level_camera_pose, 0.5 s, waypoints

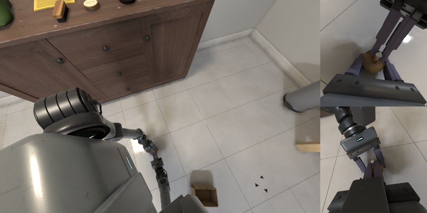R -51 1050 -45, -28 57 77, 94 0 35, 8. L -57 1096 -30, 44 76 -47, -73 0 -68, 56. Base. Camera 1125, 0 93 36, 100 0 0
R487762239472557577594500535008 L486774242544576453427500432056 B500500500

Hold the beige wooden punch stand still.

R487764239471558577594500535032 L486774242544576453427500432084
